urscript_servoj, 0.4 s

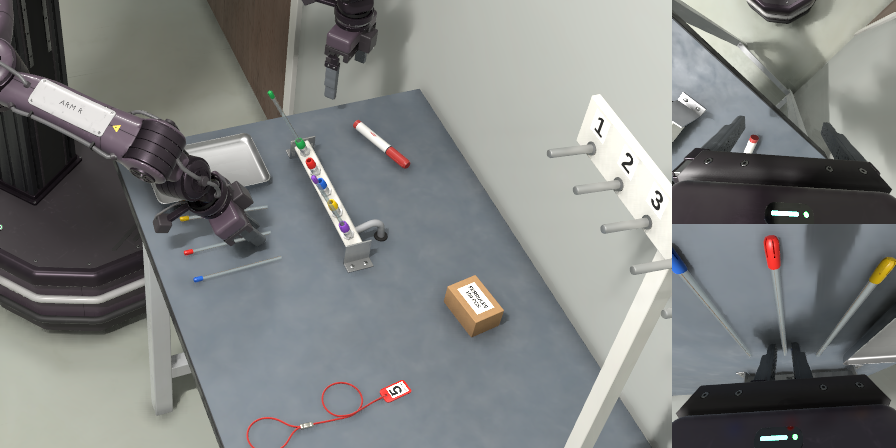R joints 57 50 -53 61 -66 3 39, 644 -318 16, 37 45 -82, -78 63 0, 20. L joints 42 -15 -1 68 -27 -113 36, 610 68 64, 0 0 -100, 0 100 0, 110. Torso joints 663. Camera 1219 -1392 1409, -25 62 -74, 88 46 9
servoj([1.0006, 0.8678, -0.9190, 1.0674, -1.1466, 0.0605, 0.6814]) # right
rq_move(208) # right
servoj([0.7346, -0.2616, -0.0198, 1.1879, -0.4689, -1.9794, 0.6271]) # left
rq_move(0) # left
set_torso([0.663])

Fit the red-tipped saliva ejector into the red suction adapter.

servoj([0.9978, 0.8643, -0.9215, 1.0581, -1.1422, 0.0639, 0.6751]) # right
rq_move(252) # right
servoj([0.7394, -0.2606, -0.0208, 1.1782, -0.4673, -1.9758, 0.6275]) # left
